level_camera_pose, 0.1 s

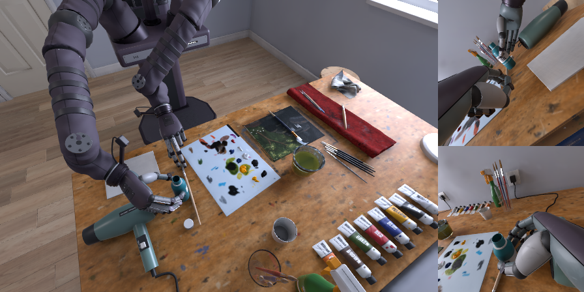R -126 529 243, 71 63 32, 40 0 -91, 38, tips 15 13 140, 21 66 141, 4 66 141, -12 60 136, -27 62 121. L -167 610 423, 21 93 -30, -35 36 87, 11, tips 35 -88 105, 21 -110 140, 2 -118 147, -9 -29 61, -22 -30 56. Camera 600, -1 80 60, 100 1 0
R469632311571563532540500409038t500500500i500500500m500500500r500500500l500500500 L458653356521593470465536587011t500500500i500500500m500500500r500500500l500500500

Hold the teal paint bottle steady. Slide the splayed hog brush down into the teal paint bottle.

R469632311571563532540500409023t500503500i500497499 L453653359522593470462536585010t500500501m500502501
